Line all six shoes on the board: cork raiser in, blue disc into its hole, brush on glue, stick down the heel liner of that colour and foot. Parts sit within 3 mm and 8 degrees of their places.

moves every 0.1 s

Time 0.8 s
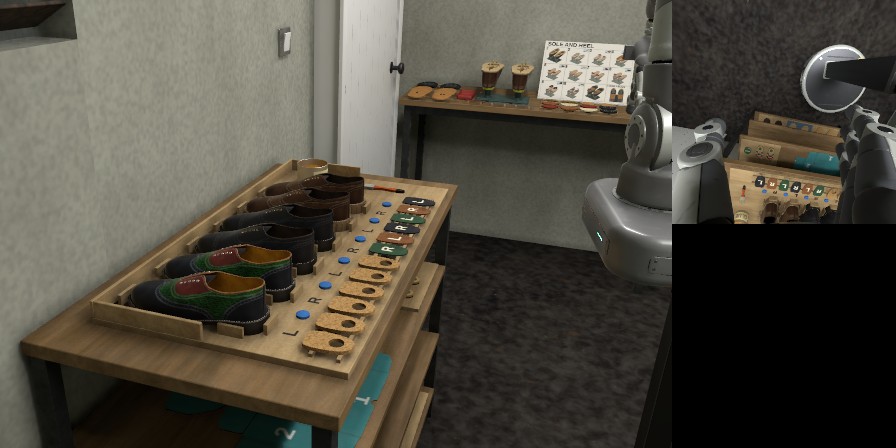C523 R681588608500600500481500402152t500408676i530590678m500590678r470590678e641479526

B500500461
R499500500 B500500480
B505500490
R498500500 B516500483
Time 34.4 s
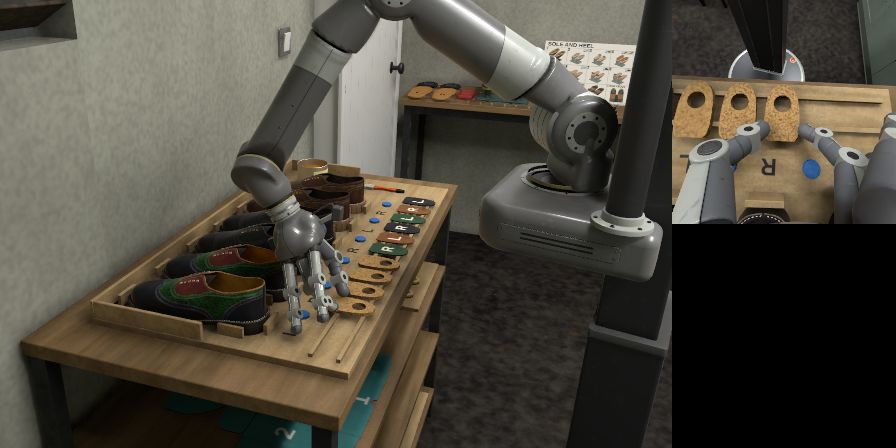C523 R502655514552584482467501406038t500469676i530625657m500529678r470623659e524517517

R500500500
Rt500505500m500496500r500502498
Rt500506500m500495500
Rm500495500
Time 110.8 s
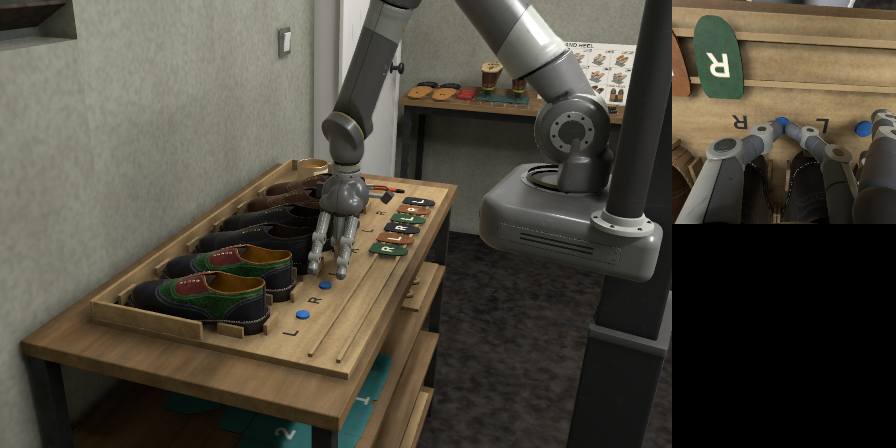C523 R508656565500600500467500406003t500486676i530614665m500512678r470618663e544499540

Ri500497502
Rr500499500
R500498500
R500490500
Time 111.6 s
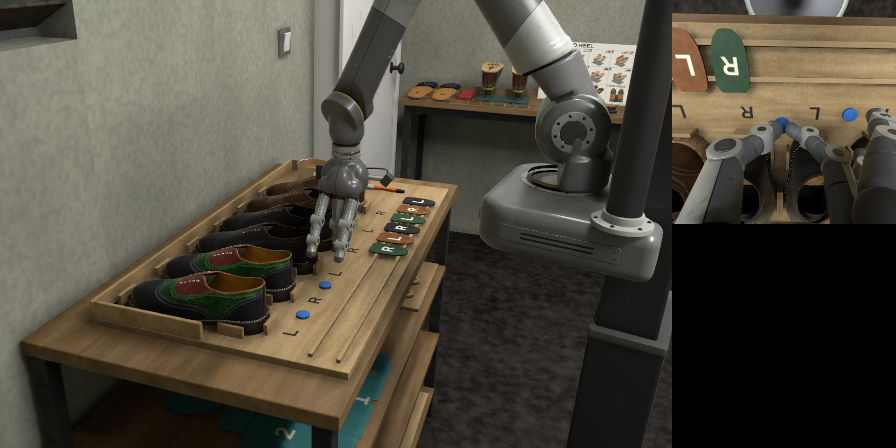C523 R507644565500600500462500407003t500486676i530611668m500512678r470611667e552492536

R489454499500519500500
R483463496499526500500
R479477496499532499500
R476489496500536499500
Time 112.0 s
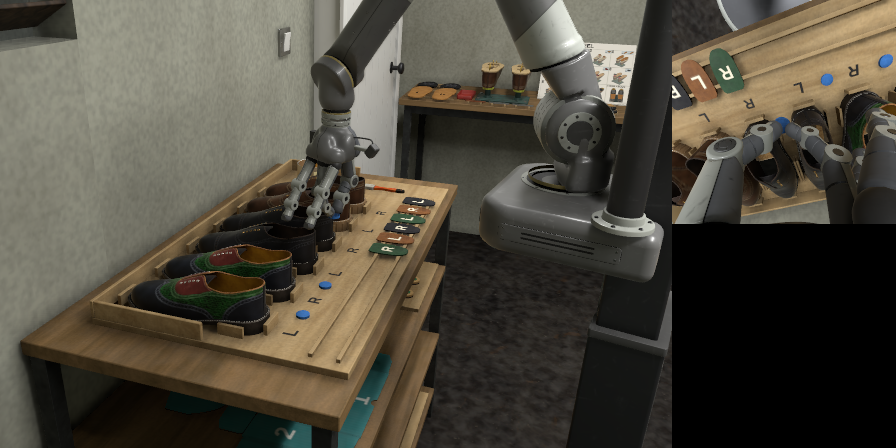C523 R500628564499600500431499428003t500486676i530611668m500512678r470611668e558487528

R476497495500538499500
R477500495500537500500
R477501496500537500500e481511485
R477502496500537500500e480512484
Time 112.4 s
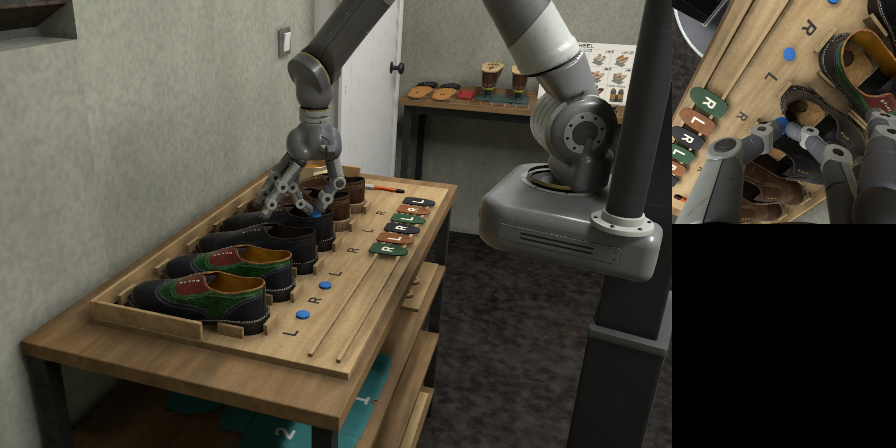C523 R490628562500600500403500477003t500486676i530611668m500512678r470611668e550491522

R477504495500536500500e481513486
R481509496500531501500e481514489
R485513498500525501500
R490513498500516501500
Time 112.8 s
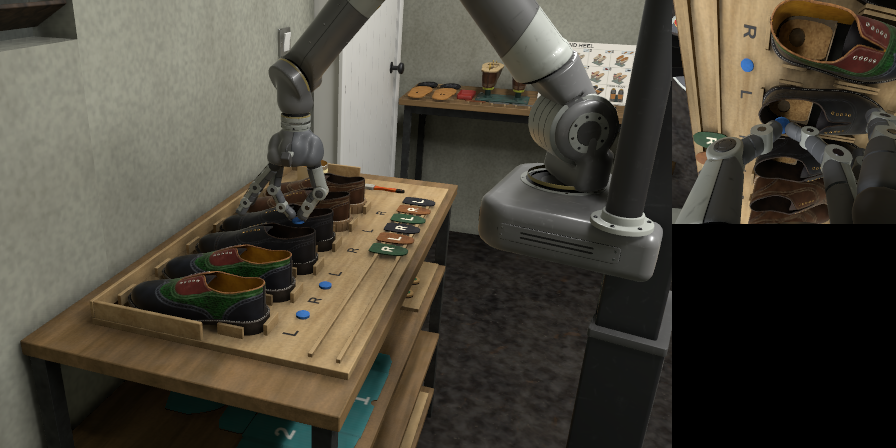C523 R481631560500600500403500525003t500486676i530611668m500512678r470611668e541497516

R494509499500509500500
R498505500500504500500
hold
hold
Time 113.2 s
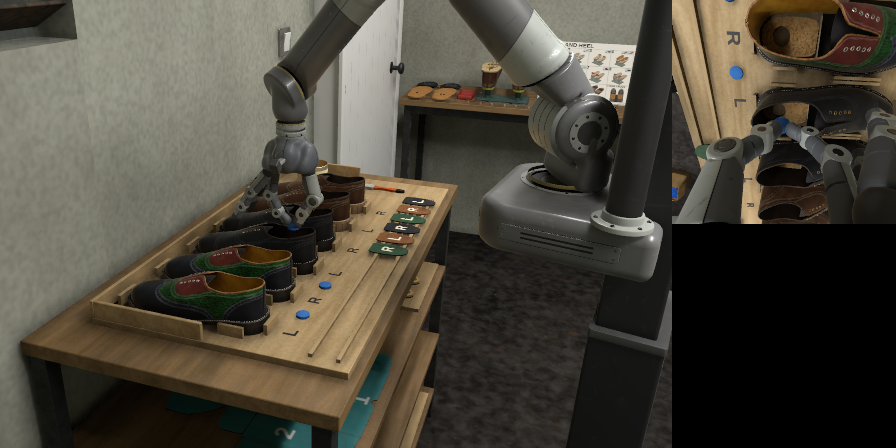C523 R479634560500600500406500533003t500486676i530611668m500512678r470611668e539500516

hold
hold
R499510500
R498520499i500501499r500501499
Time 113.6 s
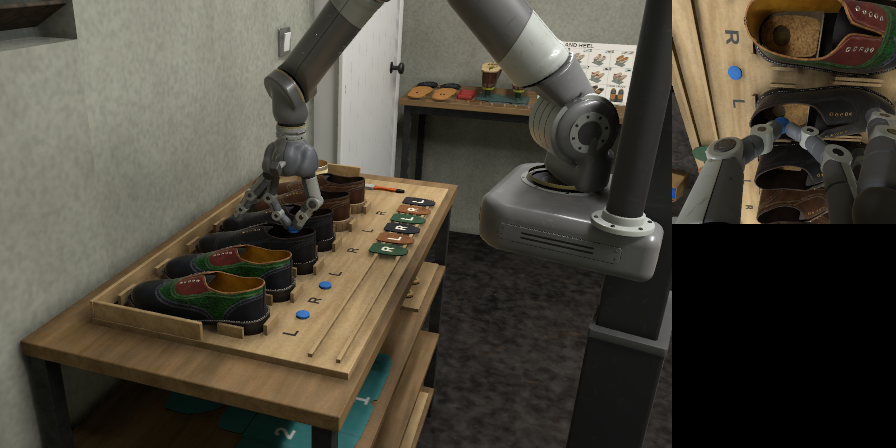C523 R479637560500600500406500533003t500486676i530611668m500512678r470611668e538500516

R498522500t500502499i500502499m500496498
R499518500i500502498r500502499
R501512500i500502498r500502499
R501507500m500496499r500502499
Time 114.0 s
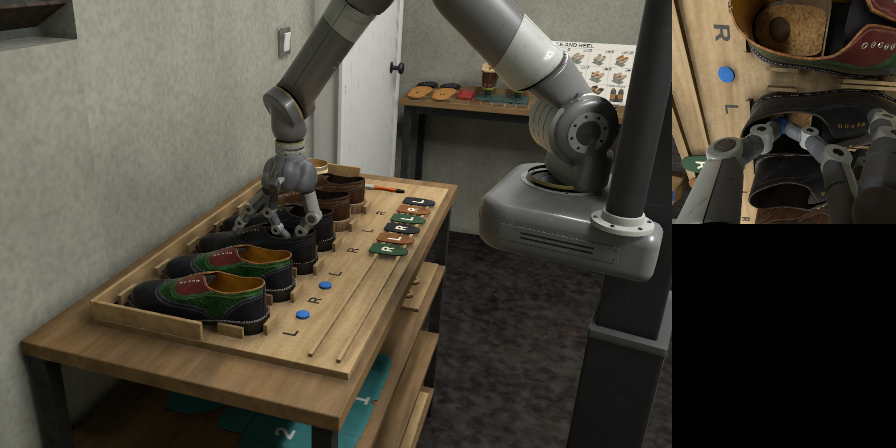C523 R479644560500600500406500533003t500485676i530612666m500511678r470613666e534504517

R500504500i500502498r500501499
R500501500i500502499r500501499
Rt500502499i500504498m500498499r500503497
R500498500t500500499i500507495m500500499r500508494
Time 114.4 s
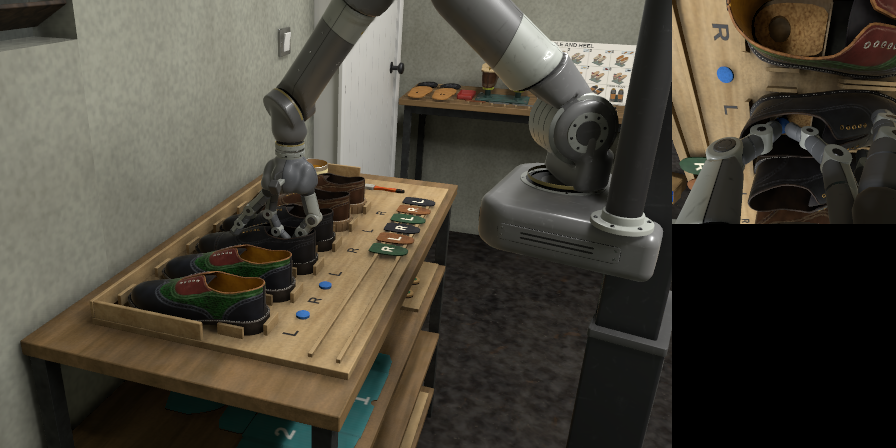C523 R479644560500600500406500533003t500485676i530617664m500512678r470615664e533505517

R500495500t500499500i500509493m500502500r500510492
R500492500t500497500m500504500
R501488500i500505496
R501484500t500496500m500504500r500502498
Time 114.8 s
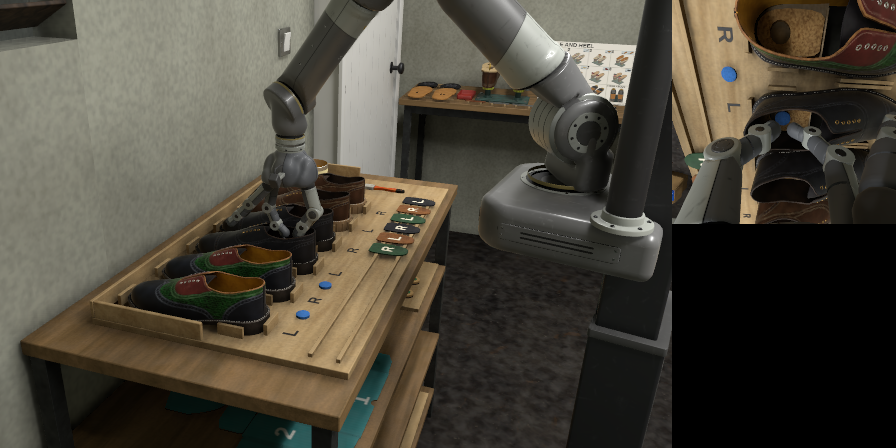C523 R479640560500600500406500533008t500483676i530624657m500515678r470624657e535503517

R500479500t500497500m500503500
R500478500
R500485500
Rt500499500
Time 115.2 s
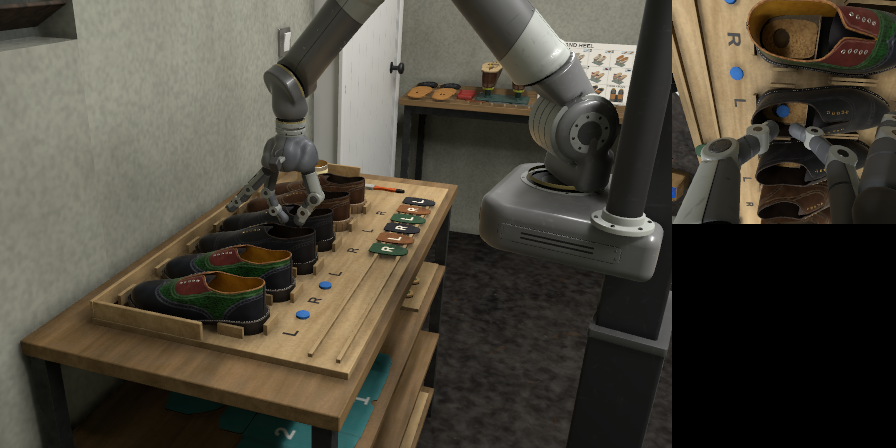C523 R479633560500600500406500533013t500481676i530624658m500517678r470624657e540499516

hold
hold
R502497497500495500500
R505493494500488500500
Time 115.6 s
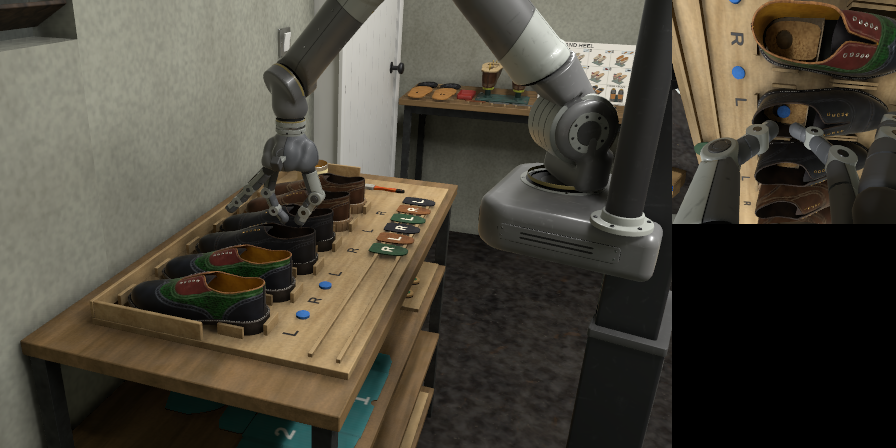C523 R479632559500600500404500528014t500480676i530624658m500517678r470624657e540498516

R508489490500480500500
R511488486500473500500e518486499
R513489483500468500500
R515493481500465500500
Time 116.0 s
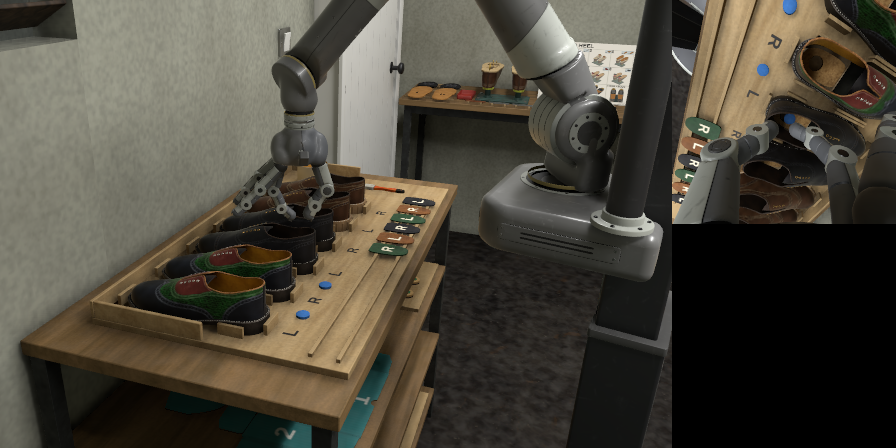C523 R484627552500600500401500485014t500480676i530624658m500517678r470625657e548493517

R515496481500464500500
R515499481500464499500
R515505481500464499500
R514512482500465500500
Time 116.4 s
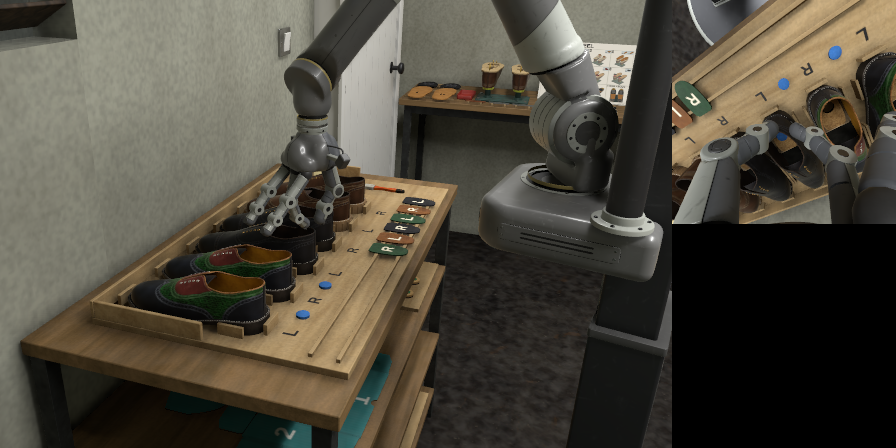C523 R491628544500600500424500435014t500480676i530624658m500517678r470625657e555488518

R513522483500467500500
R512530484500470500500
R510533487500476500500e485510502
R508529490500482500500
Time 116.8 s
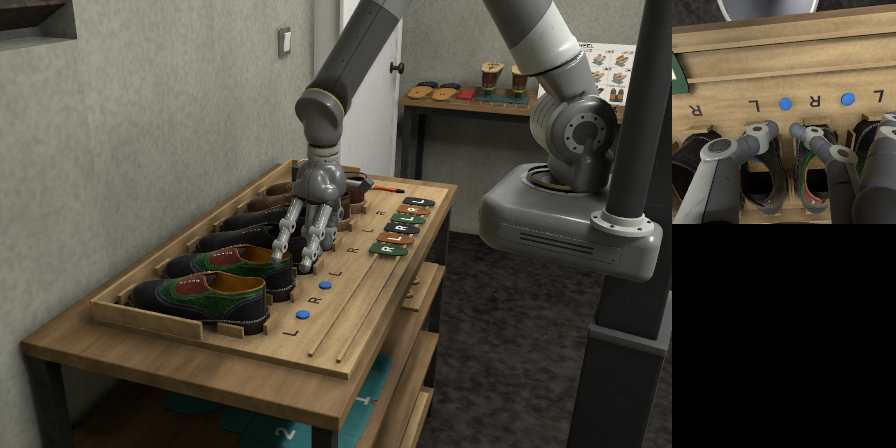C523 R496641538500600500458500409014t500480676i530624658m500517678r470625657e551490520

R506521493499487500500
R503512496499492500500
R502505499
hold
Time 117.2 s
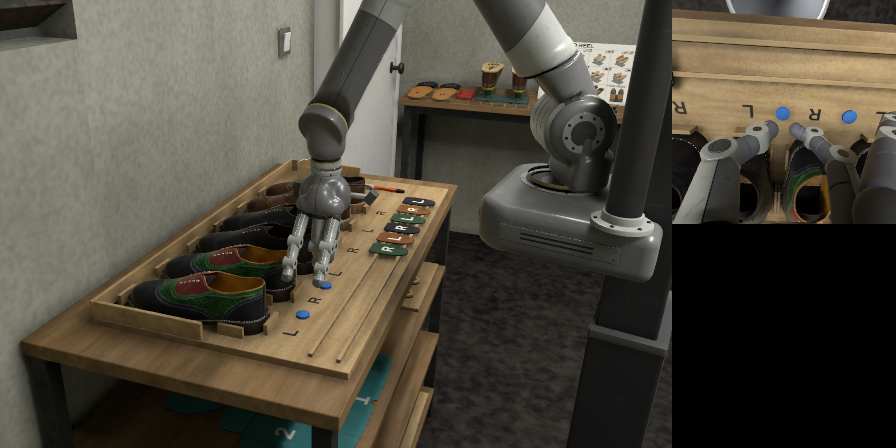C523 R497646536500600500467500406014t500480676i530624658m500517678r470625657e548493522

R500500500
hold
hold
hold
R501510499
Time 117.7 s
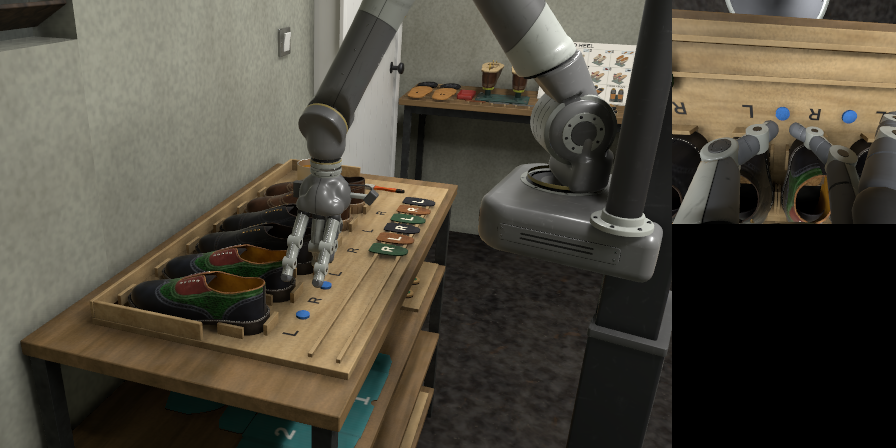C523 R497646536500600500467500406014t500480676i530624658m500517678r470625657e547493522

R501520499
R500522500
R500518501
R501512500
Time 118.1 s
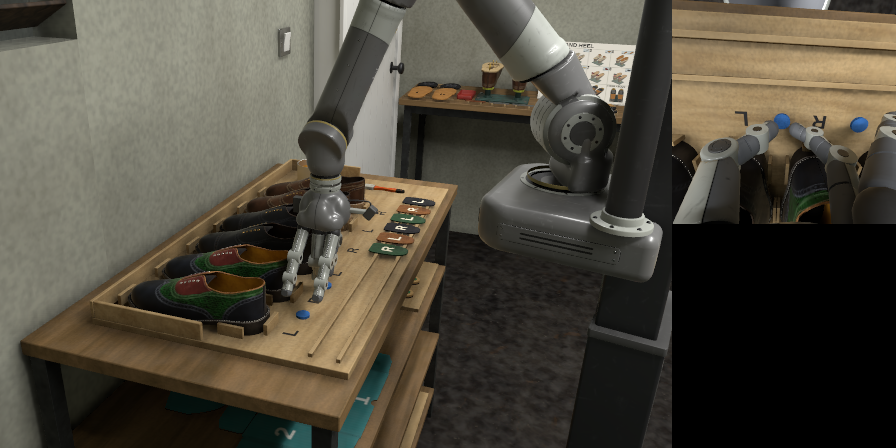C523 R497655536500600500467500406014t500480676i530624658m500517678r470625657e541498523

R500508500
hold
hold
Rt500504500m500495500
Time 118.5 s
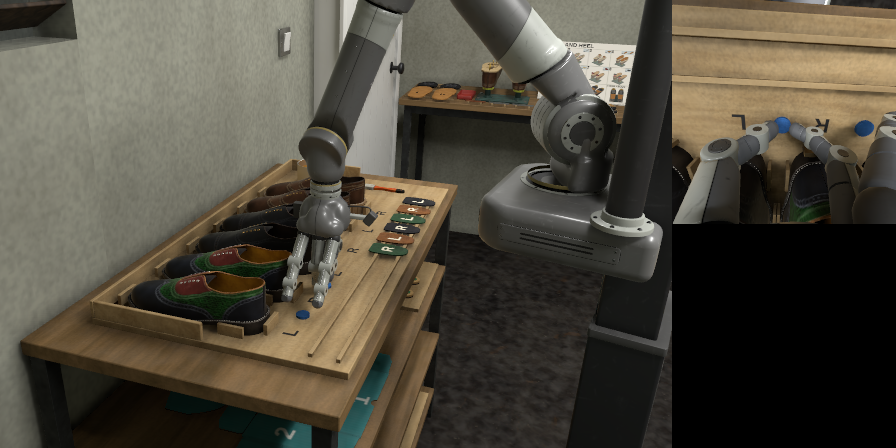C523 R497657536500600500467500406014t500480676i530624658m500517678r470625657e540499524

R501500500t500505500
Rm500495500
Rt500505500m500494500
Rt500505500m500494500
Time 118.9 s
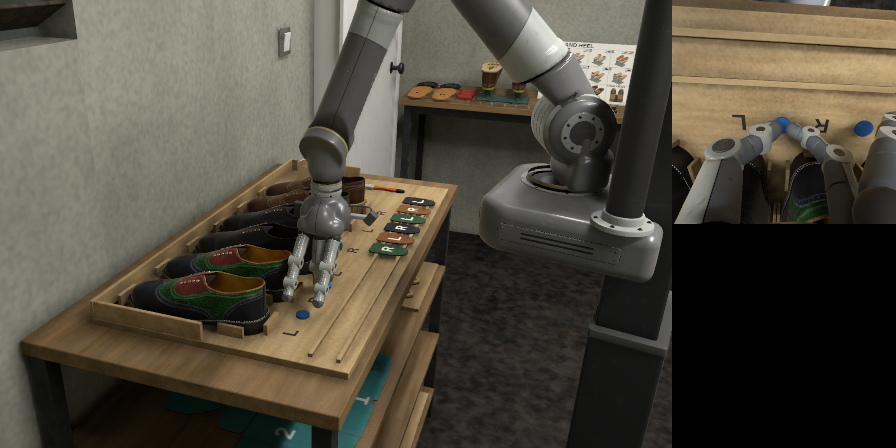C523 R497656536500600500467500406004t500485676i530624658m500512678r470625657e540499524

Rt500505500m500494500
Rt500502499m500496498r500499501
Ri500497502m500495497r500496504
Ri500496504r500494505
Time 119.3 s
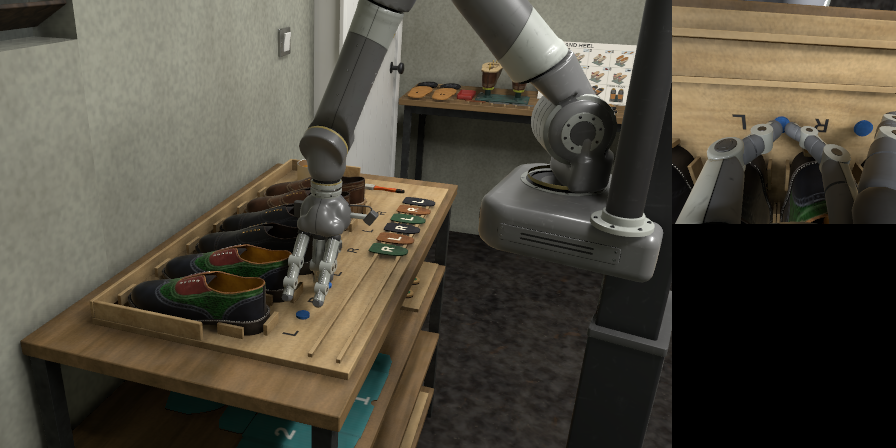C523 R497656536500600500467500406002t500486676i530623659m500511679r470624658e540499524

R500501500t500503498i500495504r500493506
Rr500492506
R500500500i500499501r500493506
Rt500503499i500496503r500494504
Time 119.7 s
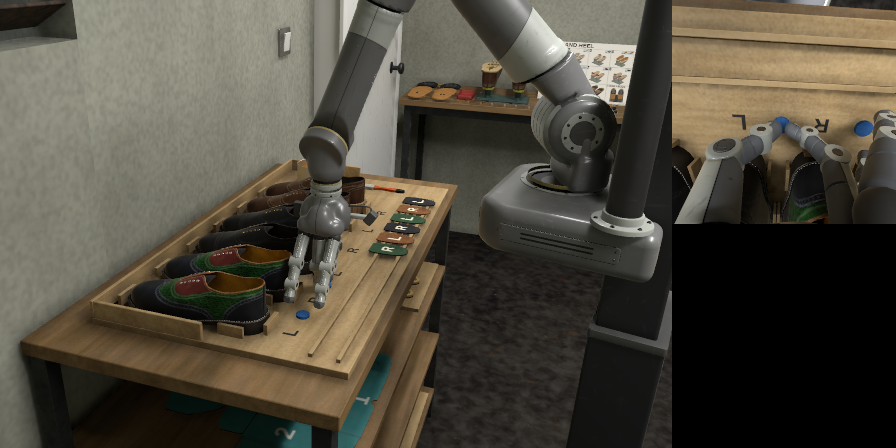C523 R497656536500600500467500406003t500485676i530618663m500511678r470615665e540499524

hold
Ri500499501r500500499
R500499500i500499501r500499500
R500490500
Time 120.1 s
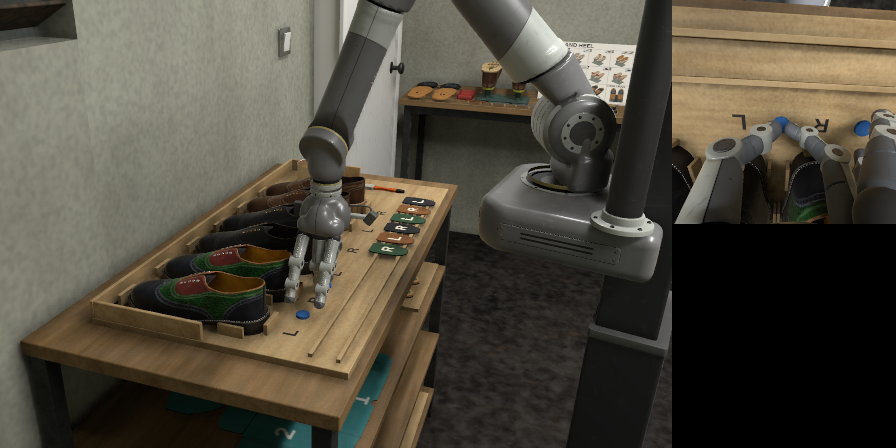C523 R497656536500600500467500406003t500485676i530616665m500511678r470612666e540499524

R500480500500501500500i500501499
R498471500500504500500
R496465499500507500500
R492457499500512500500e526482485
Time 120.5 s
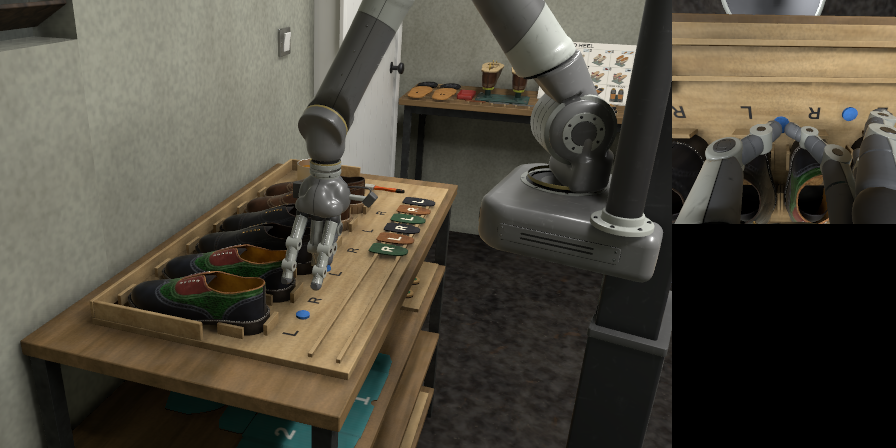C523 R496644536499600500462499408003t500485676i530614666m500511678r470611667e549492521

R489453498500518499500e525483484
R484463496500526499500
R479477496500533500500
R476490496500536499500
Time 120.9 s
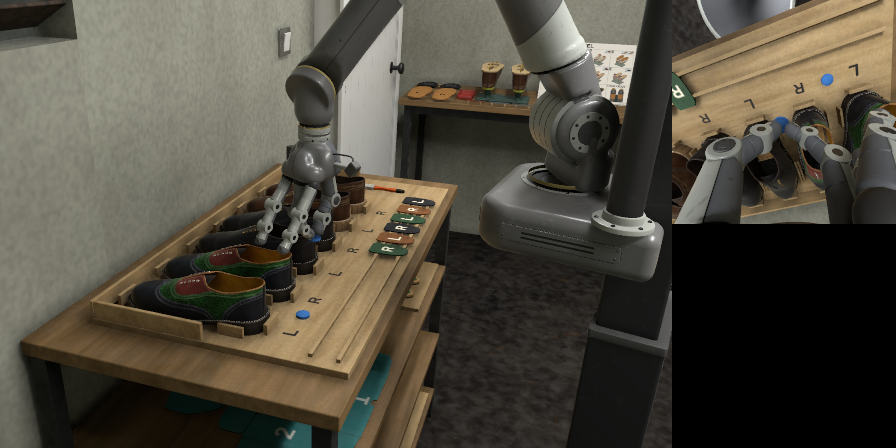C523 R490628534499600500430499428003t500485676i530613666m500511678r470611667e556488515

R476497496500537499500
R476500496500537500500
R476500496500537500500
R477502496500537500500
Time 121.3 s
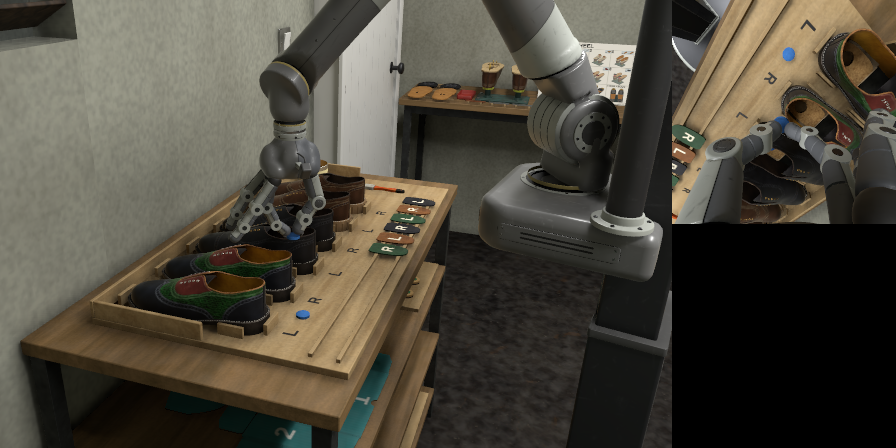C523 R479628533500600500403500477003t500485676i530613666m500511678r470611667e549492509

R478505495500536501500e484515481
R481509496500531501500
R485513497500525500500
R489512499500516500500
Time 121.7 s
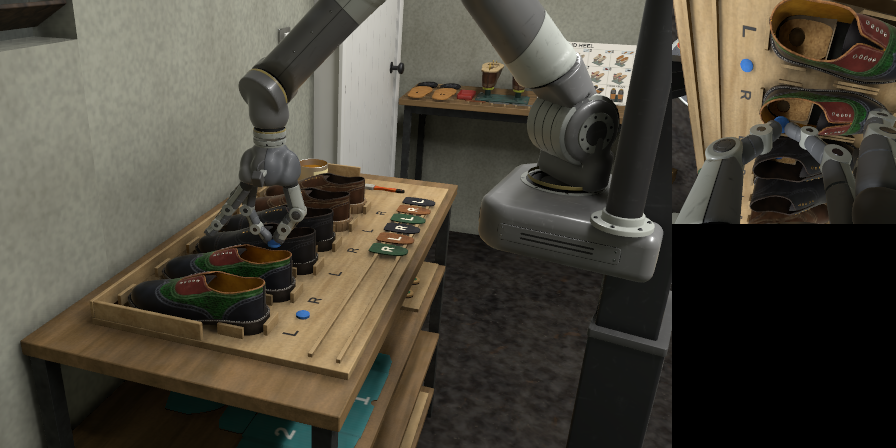C523 R471631531500600500403500525003t500485676i530613666m500511678r470611667e541499502

R494509500500509501500
R498505500500504501500
hold
hold
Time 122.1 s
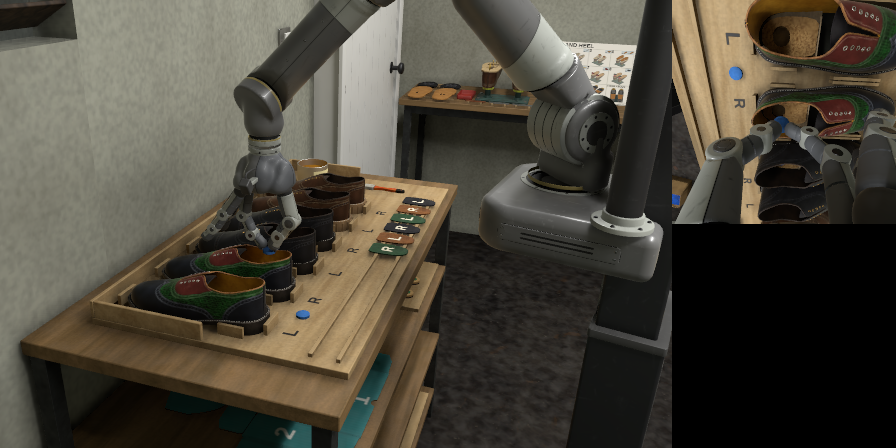C523 R469634531500600500406500533003t500485676i530613666m500511678r470611667e539502501

hold
hold
R500510500
R499520501m500496498r500501500
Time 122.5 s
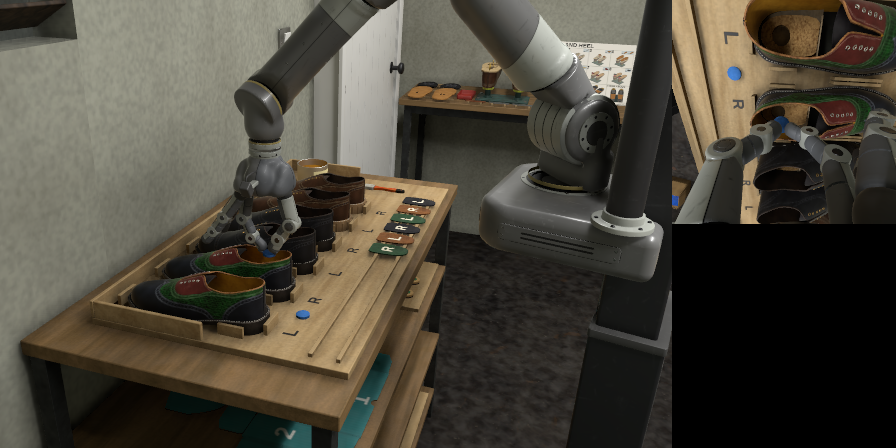C523 R469637531500600500406500533003t500485676i530613666m500511678r470611667e538502502

R499522501i500504497
R499517500t500502499i500505496r500502499
R500512500
R500507500r500502499
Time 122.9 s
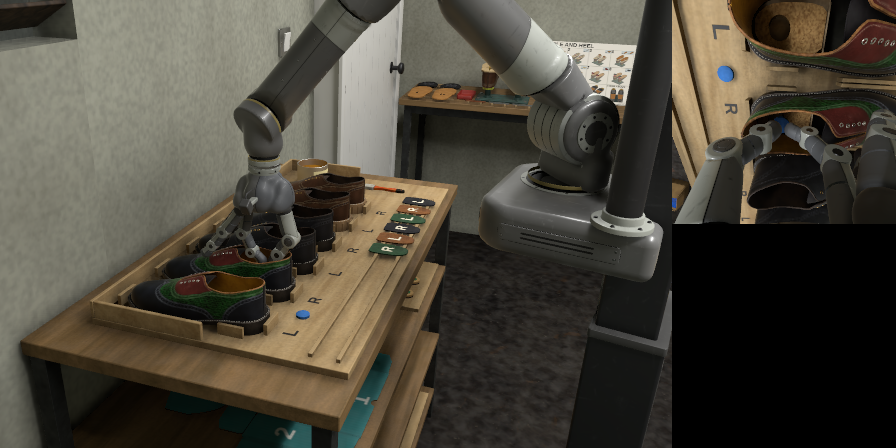C523 R468644531500600500406500533003t500485676i530616665m500511678r470613666e534506502

R500503500m500497499r500502499
Ri500504497
Ri500505496m500498499r500503498
R500498500t500501500i500505496m500501500r500507494
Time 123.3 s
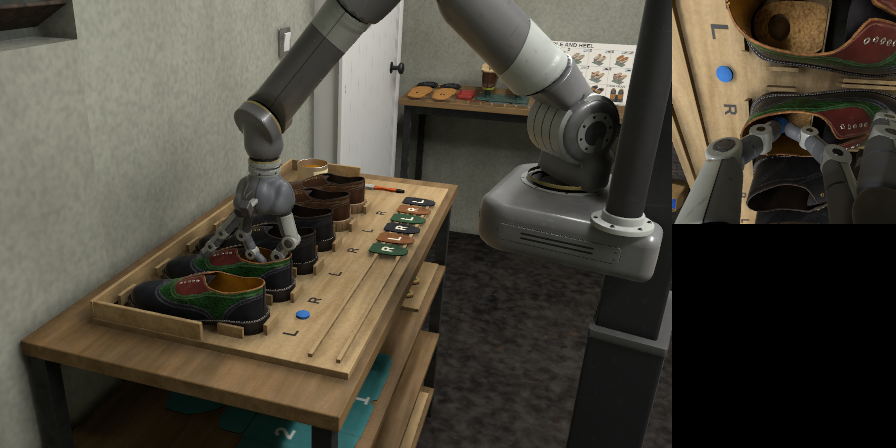C523 R468644531500600500406500533003t500485676i530619662m500511678r470616664e534506502

R500496500t500499500i500505496m500502500r500509492
R500493500t500498500i500505495m500504500r500508493
R501488500
R500483500t500496500i500504496m500504500
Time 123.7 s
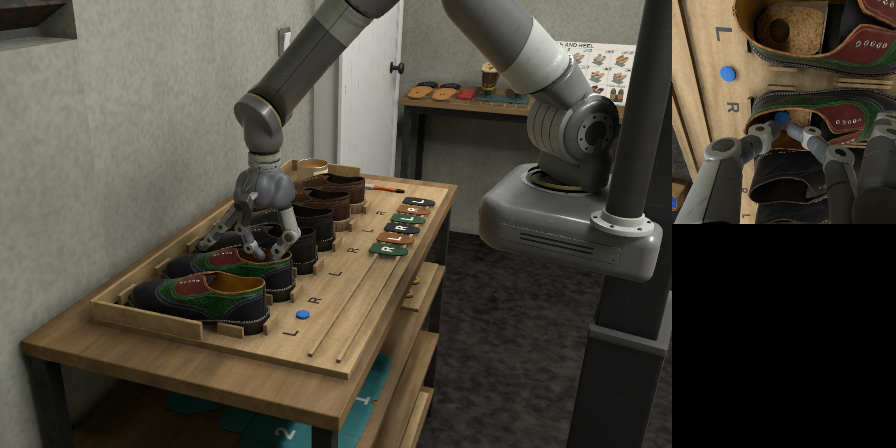C523 R468641531500600500406500533007t500484676i530621661m500514678r470624657e535505502

R500478500i500503497m500504500
R500478500i500503497
R500486500
Ri500503497
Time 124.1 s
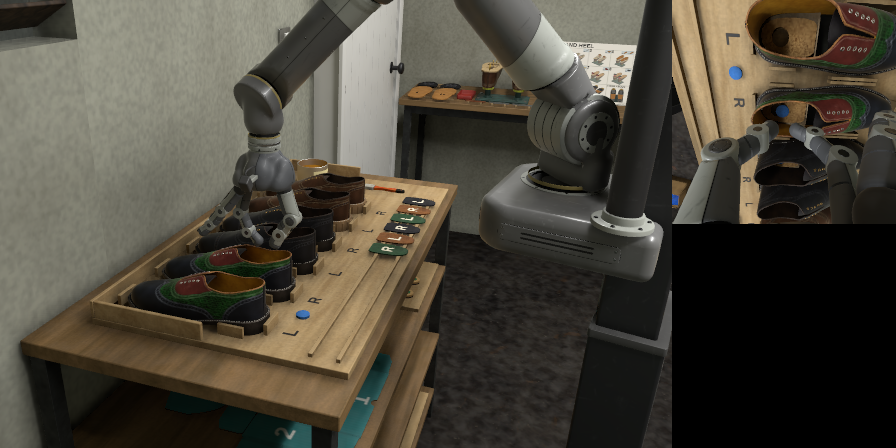C523 R469633531499600500406500533014t500481676i530619662m500518678r470625656e539501502

Ri500503497
R500500500i500506494
R501499500500499500500
R503496497500494500500
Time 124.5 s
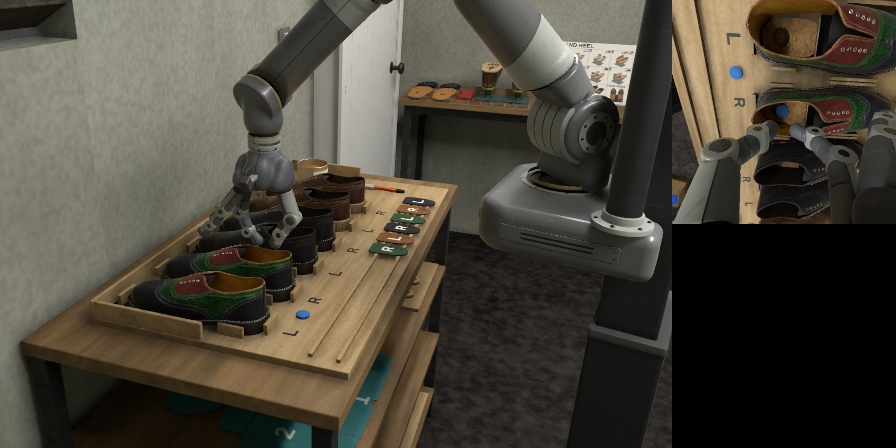C523 R469633531500600500405500531014t500481676i530619662m500518678r470625656e539501502

R505493494500488500500
R508490490501480500500
R511488486500474500500
R513489482500468500500e516487502
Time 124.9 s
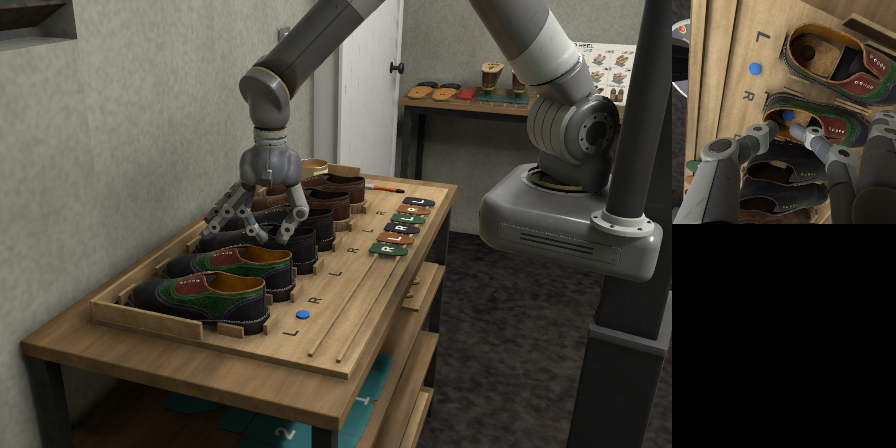C523 R473628526499600500400499499014t500481676i530619662m500518678r470625656e545496504

R515492482500465499500
R515496480500464499500
R515500481500464500500
R515505481500464500500
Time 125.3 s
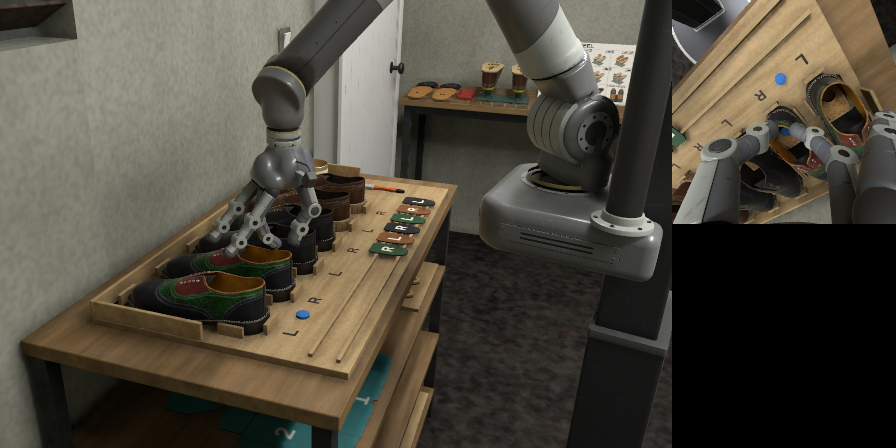C523 R479627517499600500416499446014t500481676i530619662m500518678r470625656e551491506

R514511482500465500500
R513522483500467499500
R512530484500470499500
R510533487500476500500
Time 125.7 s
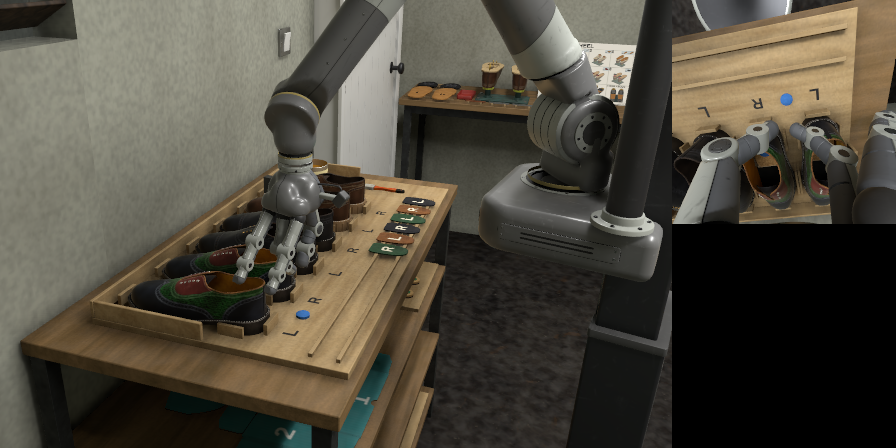C523 R485638510500600500452501413014t500481676i530619662m500518678r470625656e549492507

R508530490500482501500e486511497
R506521493500488500500e490508497
R504512496500493500500e494505499
R502505499499497500500e497502501
